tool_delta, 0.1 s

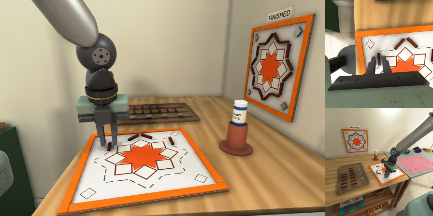R -141 217 434, -4 98 20, 98 0 19, 18. Base. Camera 1024, 0 29 96, 100 1 0

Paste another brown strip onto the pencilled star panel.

R517513489500499501506 B500500500
